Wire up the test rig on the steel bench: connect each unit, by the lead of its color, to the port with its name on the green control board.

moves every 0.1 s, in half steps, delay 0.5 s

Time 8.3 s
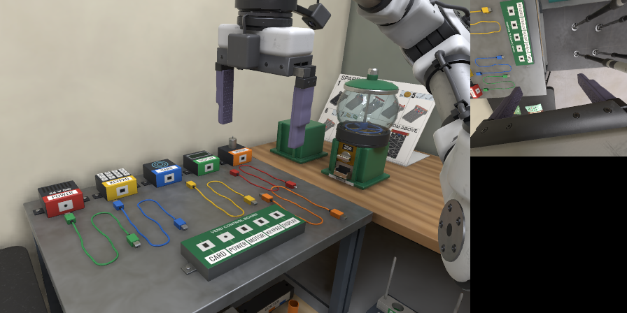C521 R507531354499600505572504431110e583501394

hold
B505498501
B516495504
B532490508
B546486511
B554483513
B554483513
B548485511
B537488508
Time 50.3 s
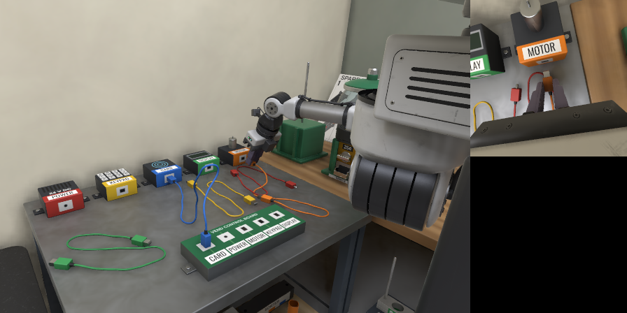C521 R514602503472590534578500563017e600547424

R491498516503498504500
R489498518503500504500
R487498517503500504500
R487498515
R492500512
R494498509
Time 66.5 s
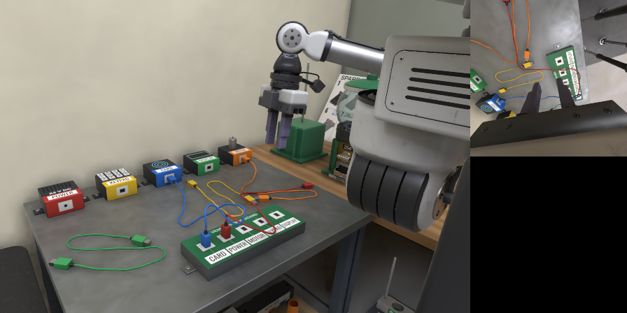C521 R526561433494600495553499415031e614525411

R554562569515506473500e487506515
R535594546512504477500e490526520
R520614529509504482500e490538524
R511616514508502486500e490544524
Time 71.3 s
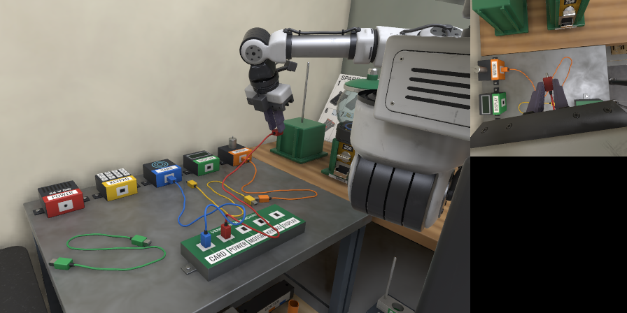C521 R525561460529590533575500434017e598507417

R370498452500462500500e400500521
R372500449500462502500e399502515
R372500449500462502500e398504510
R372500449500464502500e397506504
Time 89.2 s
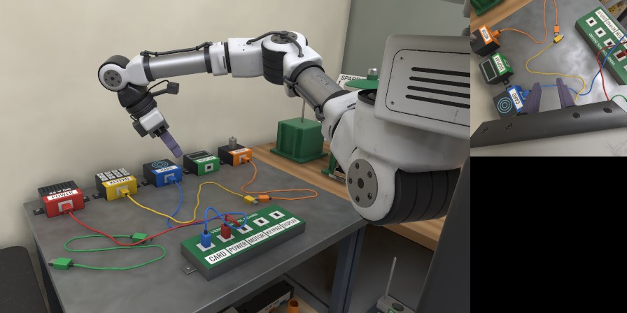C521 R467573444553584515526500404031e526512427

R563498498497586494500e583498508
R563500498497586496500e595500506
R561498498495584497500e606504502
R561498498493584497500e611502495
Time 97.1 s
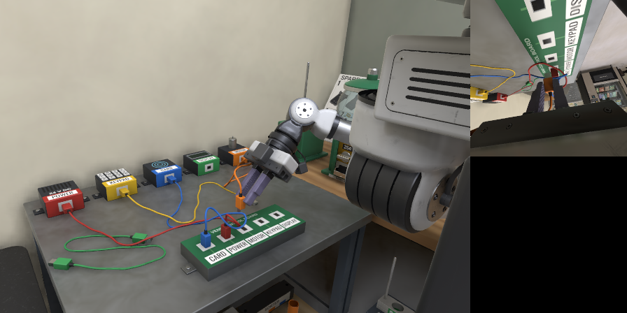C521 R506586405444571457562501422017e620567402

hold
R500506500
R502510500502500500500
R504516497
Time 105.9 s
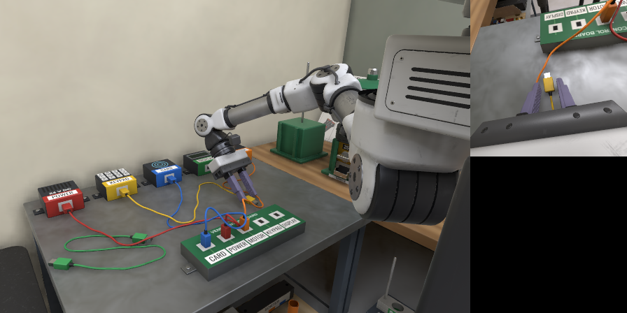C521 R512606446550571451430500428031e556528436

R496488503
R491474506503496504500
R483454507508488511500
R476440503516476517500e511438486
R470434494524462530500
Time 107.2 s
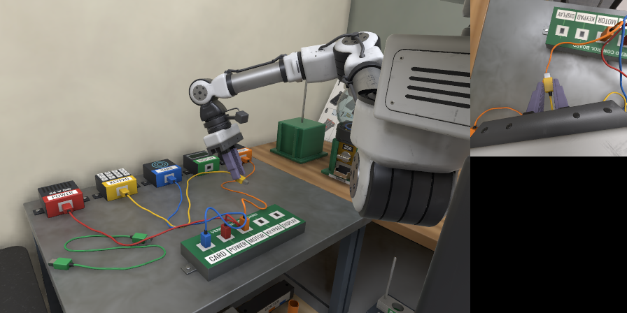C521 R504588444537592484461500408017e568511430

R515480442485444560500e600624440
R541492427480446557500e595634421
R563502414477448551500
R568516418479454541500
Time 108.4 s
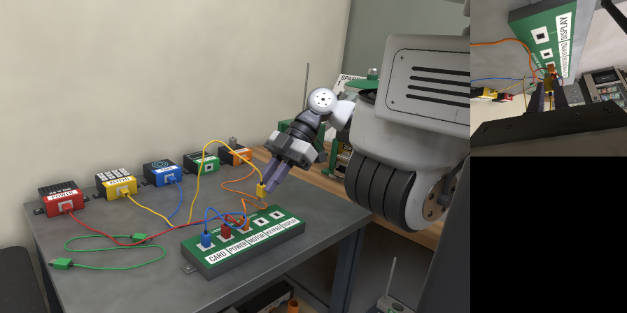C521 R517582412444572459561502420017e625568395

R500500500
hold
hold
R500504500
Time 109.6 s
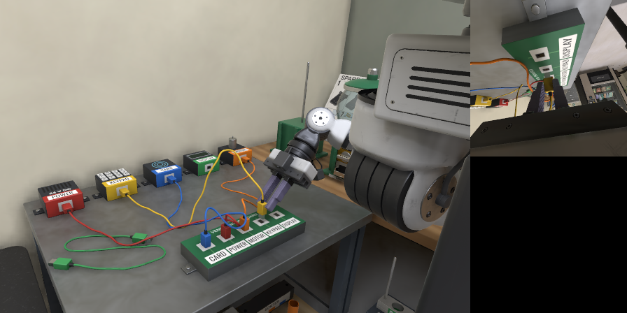C521 R517591411445571456563500422017e625573392

hold
hold
hold
R500508500502500498500e502492502
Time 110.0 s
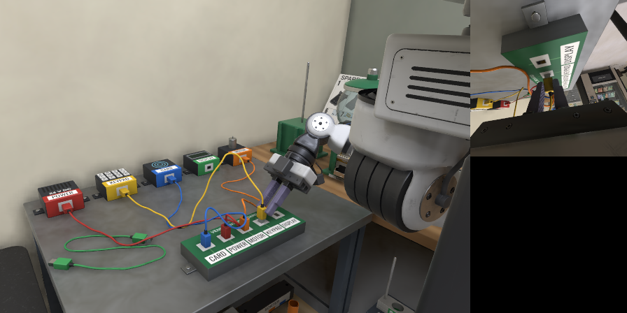C521 R517594411444571457561500421017e625575391

R500514498
R498518498503500495500
R498524498
R498526498
R497524496503500495500
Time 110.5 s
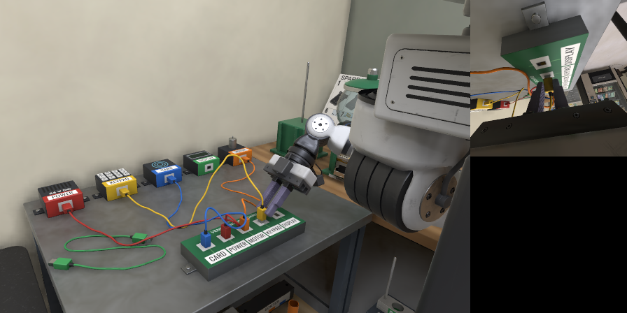C521 R517595411444571457561500421017e625576390

R495526497
R496524499
R498518498501498496500
R500512500500498498500
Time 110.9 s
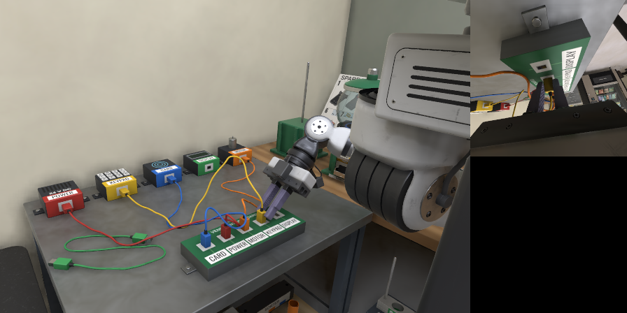C521 R517596411445572458561501421017e625575390

R500504500498498500500
R502498502496500501500
R500498502498500500500
hold
hold
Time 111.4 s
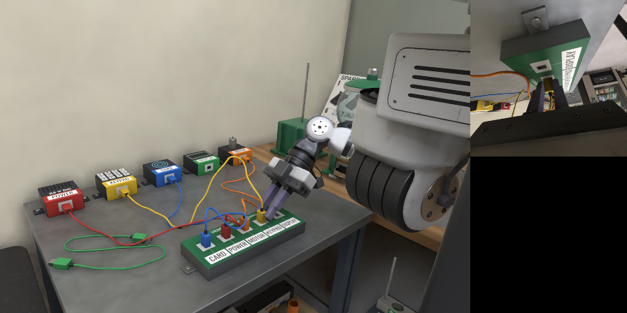C521 R517596411445572458561501421017e625575390

hold
hold
R502498502500500502514
hold
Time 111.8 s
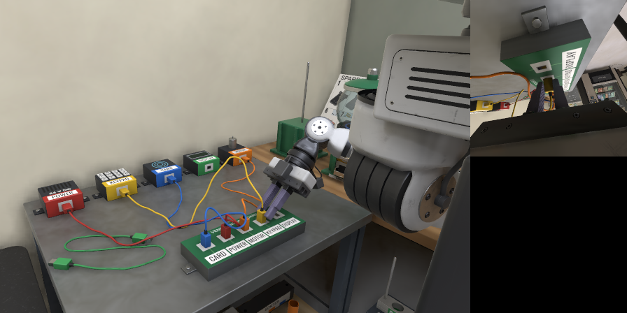C521 R517596411444571457561500421017e625576390

hold
hold
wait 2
R502494502
R507484505500502498500
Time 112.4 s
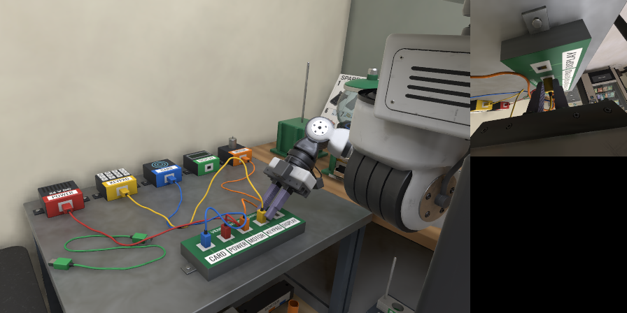C521 R517596411444570456562500421017e625576390

R512462512501504496500e508470511
R517436515503504495500e509452517
R513408516507506493500e511434524
R504386509508508490500e504414534
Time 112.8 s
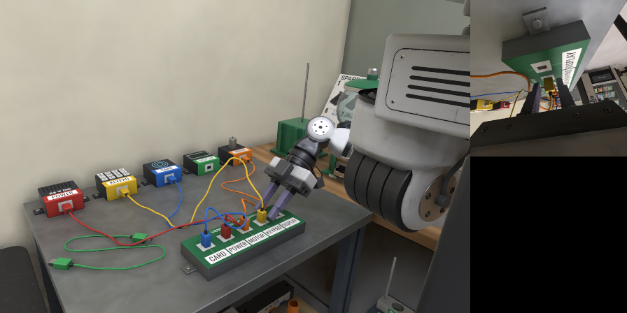C521 R518596412444570457561500421031e625576390

R495376505508510488500e499402539
R488370502508512486500e492392540
R473382499509514484500e482382542
R450406493512518479500e466374547
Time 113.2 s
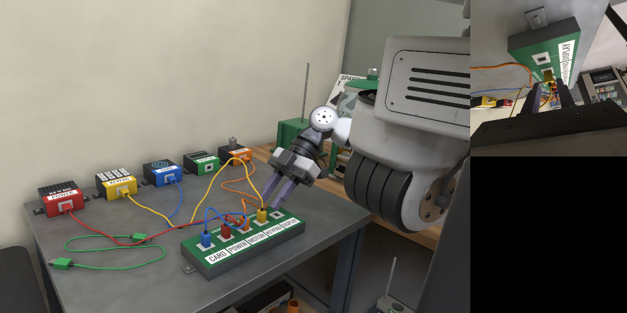C521 R520589414445572458560500420031e627571391

R421442491513522473500e442362556
R394474488514528467500e410348562
R377494485515530462500e372346567
R372504482515532460500e335394583
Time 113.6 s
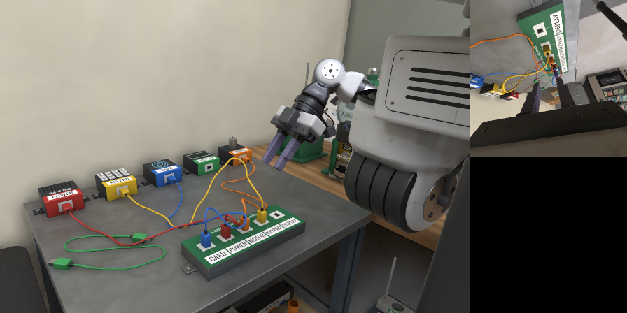C521 R520564415448579467554500416031e627551399

R372504482513532461500e310446590
R375504484511532461500e295458568
R378502481508530460500e290464543
R380500478507530460500e292474518
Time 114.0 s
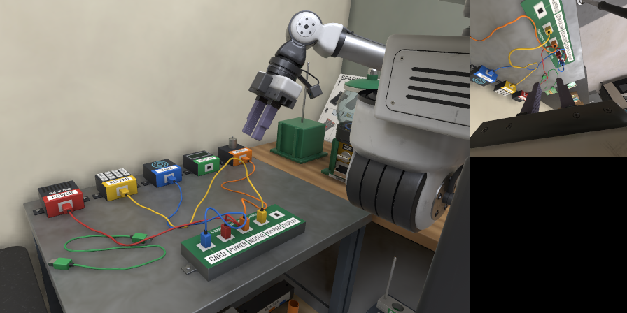C521 R505551414460590481541499409031e615523410

R380502478504530458500e292498501
R382508478502530459500
R392522478498530460500
R415548480497530462500
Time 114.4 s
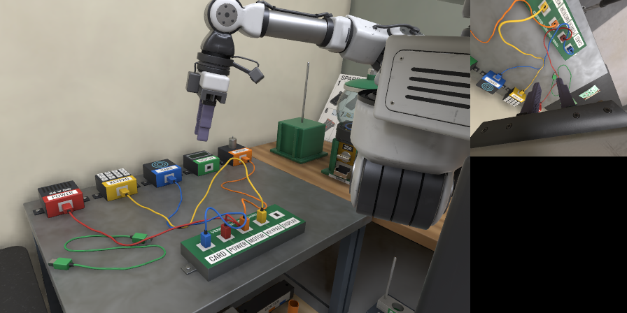C521 R480551410485599496519499402031e578506426

R440576487496526466500e388536467
R468594494495520473500e425542480
R485586497496516480500e451544491
R496562499498510488500e476538501
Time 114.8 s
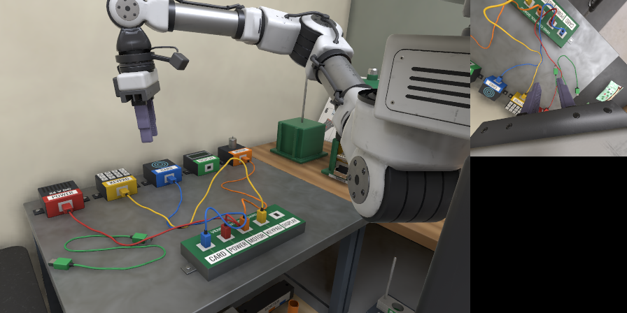C521 R455552405514599499498499400031e535504426

R500534500499506494500e490522502
R502514500e498508502
hold
hold
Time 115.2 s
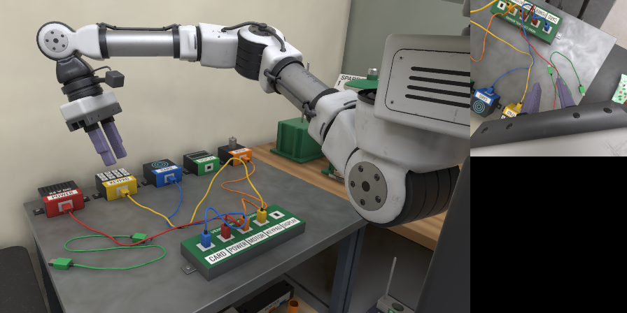C521 R442565402537592492480500402031e510510419

hold
R510510500500490500500
R523524502500478500500
R541544500500460500500
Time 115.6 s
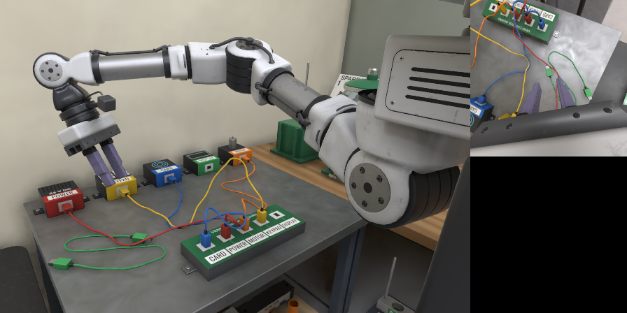C521 R442574401543590489474500403031e507516419

R557558499500446500500e535508522
R567566499500436500500e541508525
R567568499500434500500e539510523
R557568499500442500500e532516520
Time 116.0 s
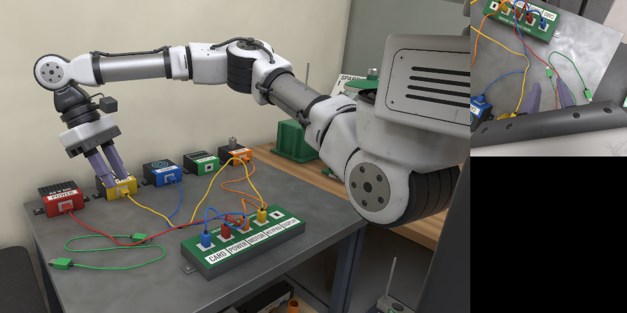C521 R443575401543590491479500402031e507516420

R545566499500456500500e523518516
R526558499500474500500e510522510
R512548498498488500500e501522506
R502536500
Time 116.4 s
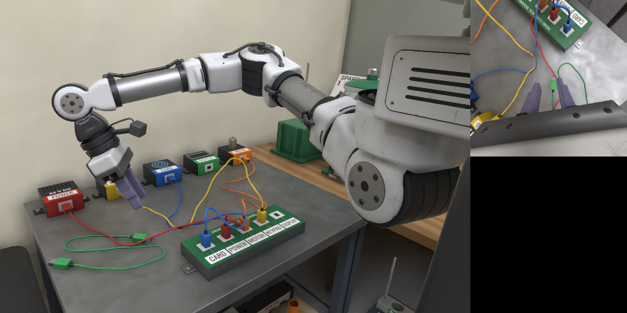C521 R455587401543590508518500402031e514518424

R500524500500500500500
R500512502
hold
R500500500
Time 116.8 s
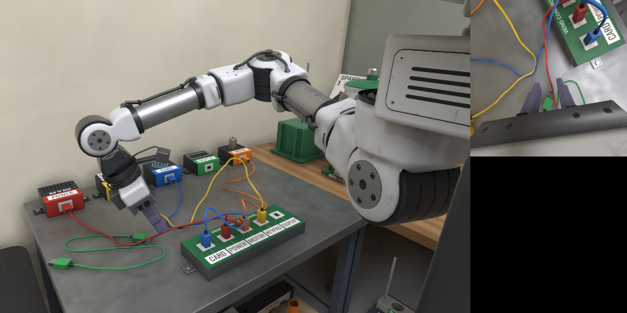C521 R462600401539590519544500410031e519521427

hold
R500500500500500500468
hold
R500500500
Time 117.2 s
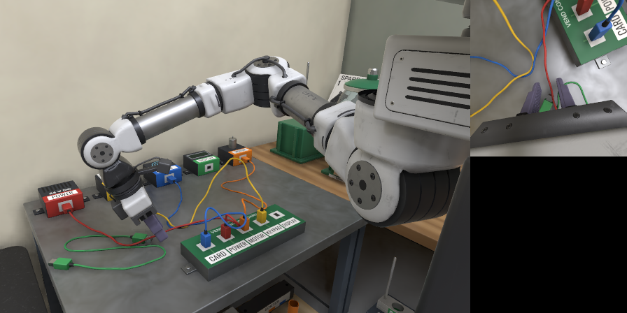C521 R463604401539590519544500410031e518524428

hold
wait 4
R500498500
R500488500
R500478500
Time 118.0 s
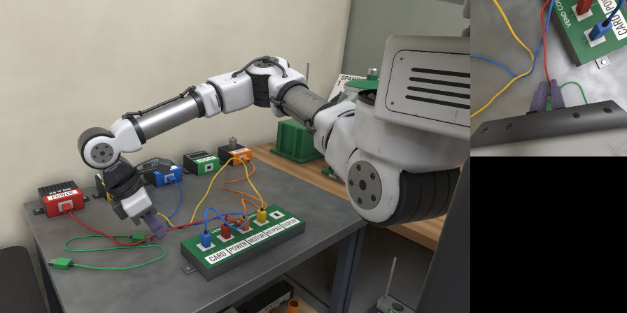C521 R463604401539590519544500410003e518524428

R501464506500504500500
R501456514500508500500
R503462534500520500500e519480502
R504478554500530498500e523488506
R507496566500538498500e524502510
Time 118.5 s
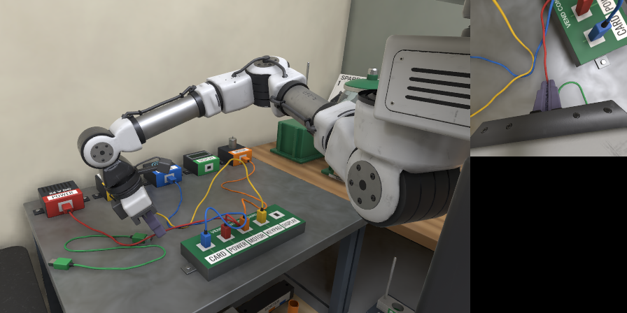C521 R463603401539590519544500410002e518524428

R509510568500540500500e523514512
R509526555500534500500e516520511
R506536540500526500500
R502536520500514500500
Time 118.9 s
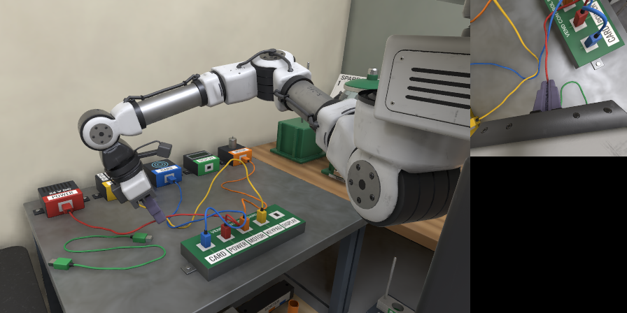C521 R463596404540590517538500408002e521520428

R500526510500506502500
R500512502500502502500
R500504500
hold
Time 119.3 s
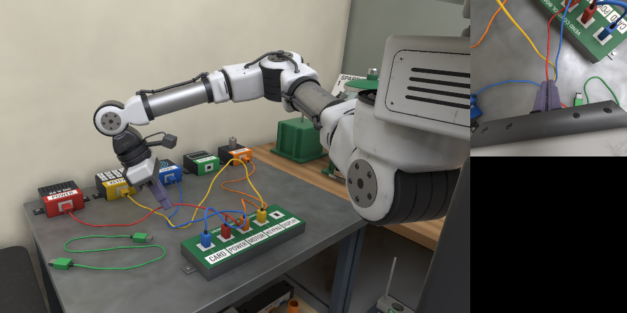C521 R464597417544590505513499401002e526522430

hold
R500500500500500500530
hold
hold
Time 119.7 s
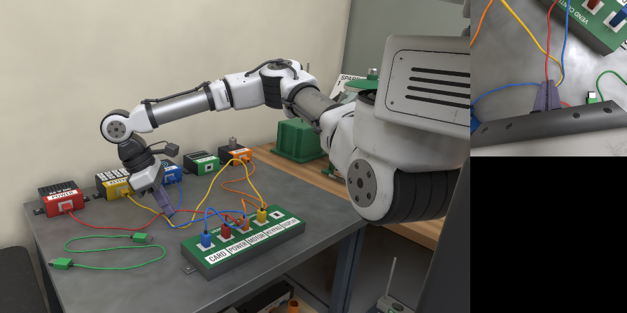C521 R464602420543590502506499400002e526526431

hold
hold
hold
R500494498
R497484494
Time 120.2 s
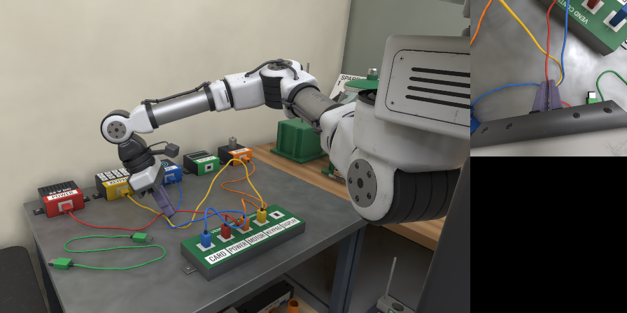C521 R464603420543590502506499400012e526526431

R489470488500504500500
R484460479500508500500
R473462466500512500500e475480487
R460474451500516500500e460490483
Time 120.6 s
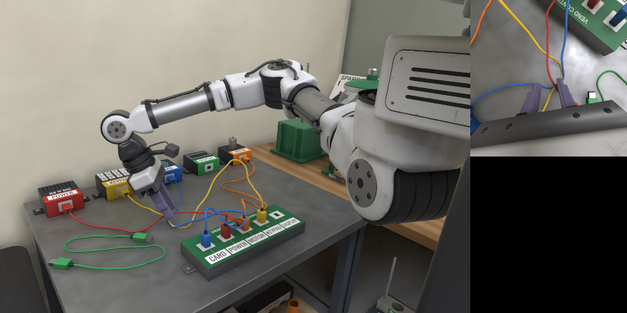C521 R464603420543590502506499400032e526526431

R452490440500520498500e449498479
R449502435500522498500
R454506444500518500500
R465504458500514502500
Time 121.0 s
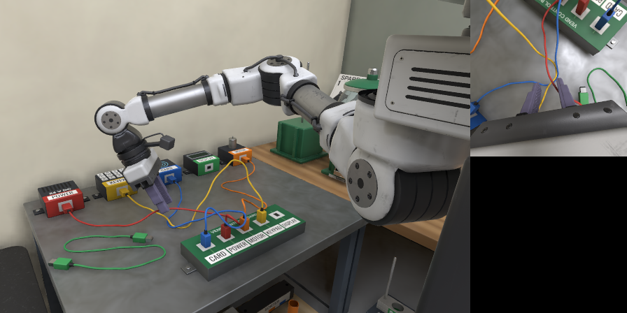C521 R462596417543590500502499400032e525524430

R481502477
R492502491500504500500
hold
R500500500
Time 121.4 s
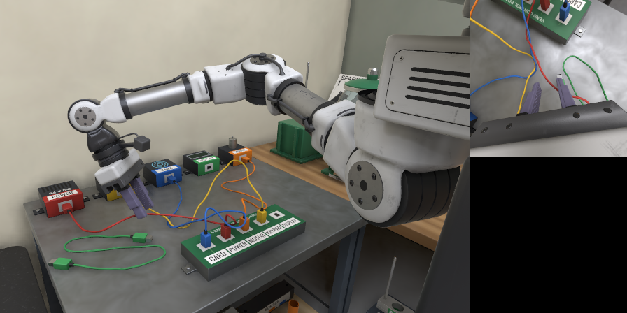C521 R453594404544590494488500401032e516523426

hold
hold
R504516499500496500500
R510530500500492500500
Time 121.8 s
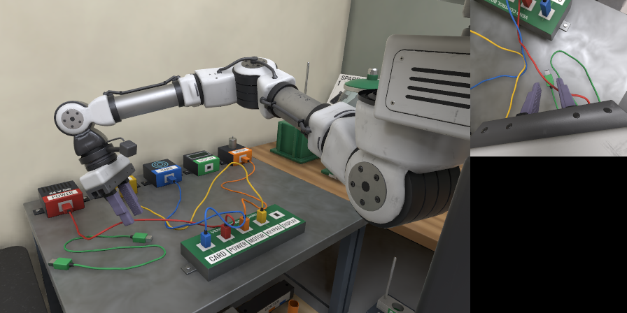C521 R449595400543590492483500401032e511525424

R510538500
R506536501500496500500e500512502
R504532499
R502524498
R500514500
hold
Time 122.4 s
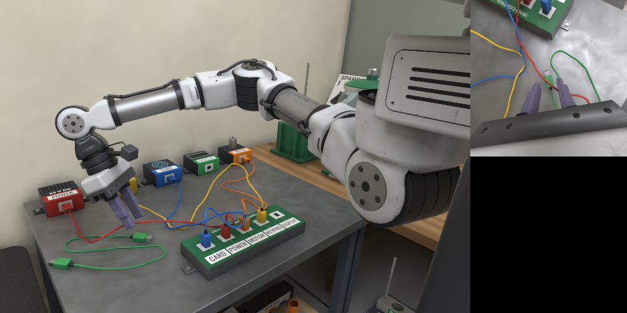C521 R450598400543590493486500401032e511526425

hold
hold
R500500500500500500468
hold
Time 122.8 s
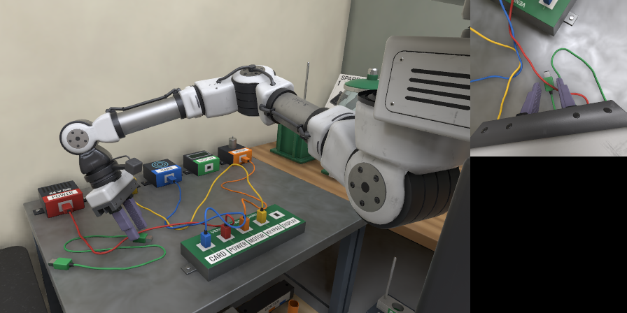C521 R451604400543590494487499401032e511529425

hold
hold
hold
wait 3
R504496499
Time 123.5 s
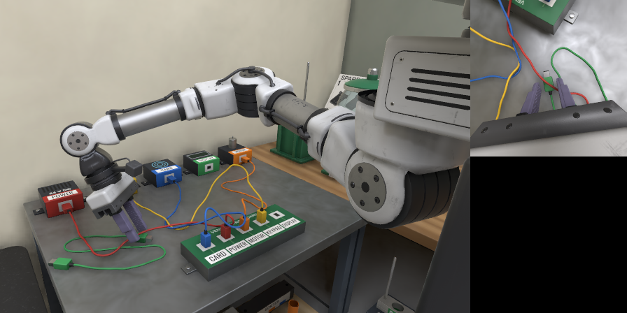C521 R451605400543590494487499401032e511529425

R510492498500502500500
R522488498500508500500
R534488497500514500500
R548492495500518500500
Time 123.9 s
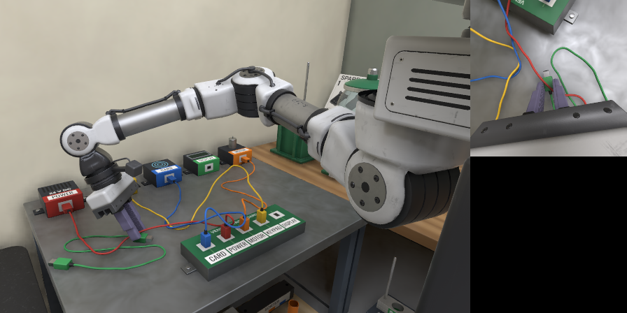C521 R451605400543590494487499401017e511529425

R555496491500520500500e550484519
R556500493500522500500
R550504494500520498500
R538510495500514498500
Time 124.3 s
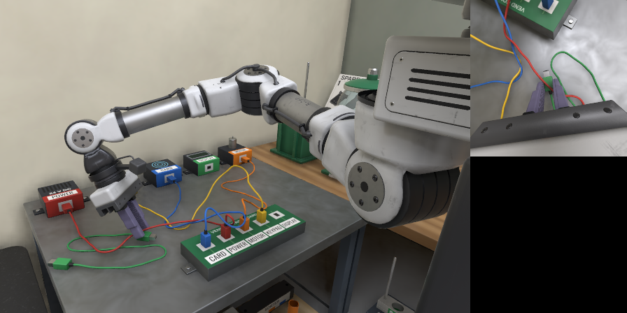C521 R454603400543590493484500401017e513528426

R522512498500508500500
R512510500500504500500
hold
hold
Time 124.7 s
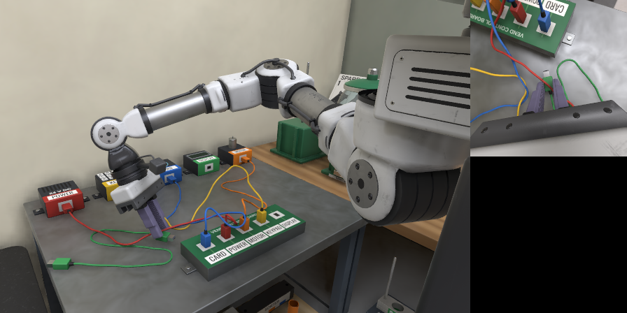C521 R465602398541590487470500405017e524526430

hold
hold
R500500500500500500538
hold
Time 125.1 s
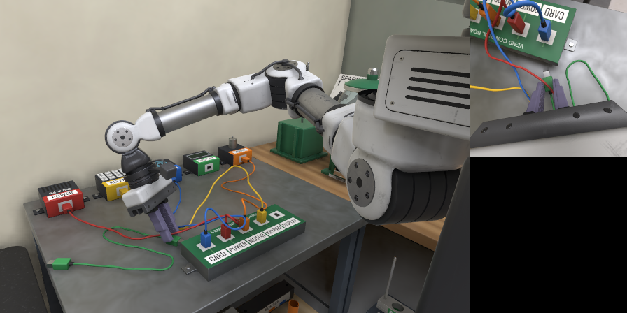C521 R469604398541590484465500406017e529526432

hold
hold
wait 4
R498496500
R494488501
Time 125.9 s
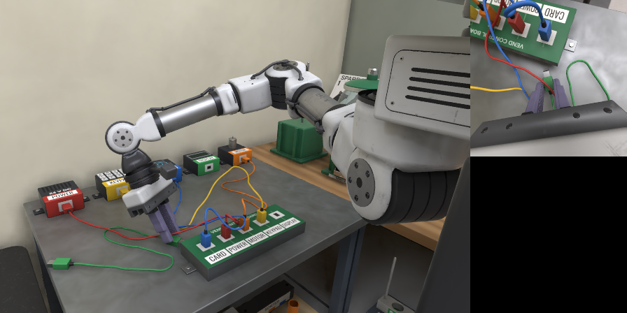C521 R469605398541590484465500406027e529526432

R493478503
R491470504
R491464504
R496460501e503474495
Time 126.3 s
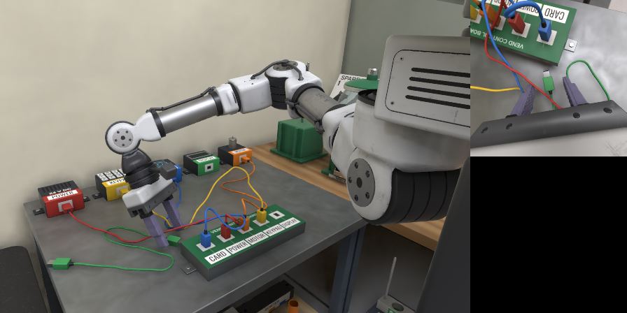C521 R469604398541590484465500406055e529526432

R500462500
R502468500
R502480500
R502490500
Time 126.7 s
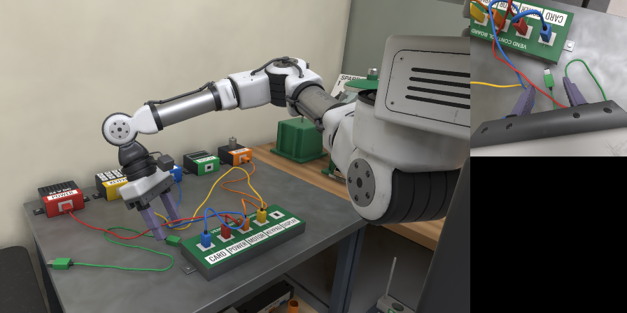C521 R468600399541590484465500406055e529525432

hold
hold
hold
R494496511
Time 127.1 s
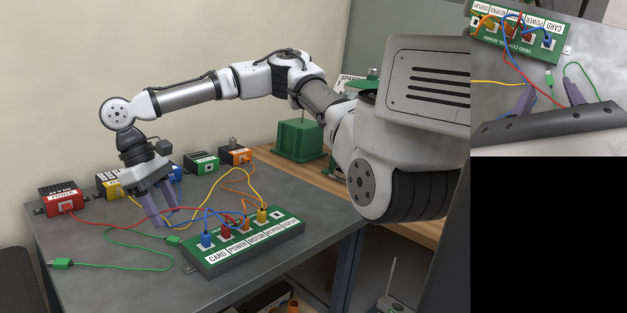C521 R467593399541590484465500406055e529520431

R488490521
R483482530
R485478529
R497476515
R509482494e510484498
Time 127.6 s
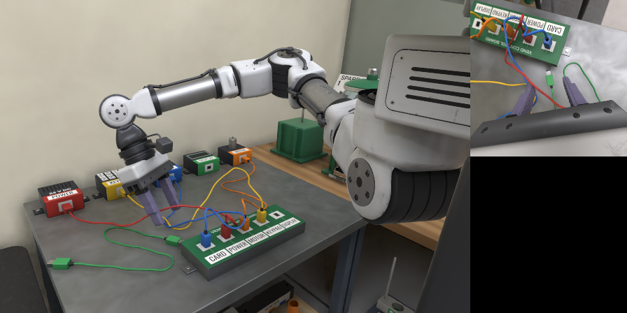C521 R468592399541590484465500406055e530520431

R520502478e512488500
R525522471
R523530473
R518524478
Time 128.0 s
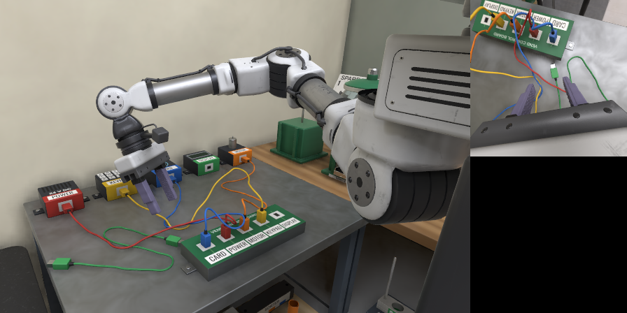C521 R465588404541590484465500406055e529520430

R510514486
hold
hold
hold
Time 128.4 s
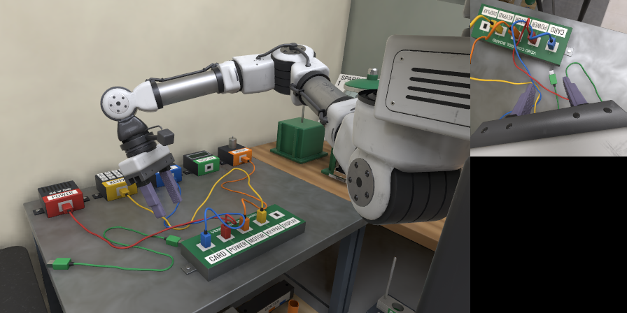C521 R469589400541590485465500406055e531518431

R502516500500498502477
R506532499
R506542499
R502542500e496514503
R498538500
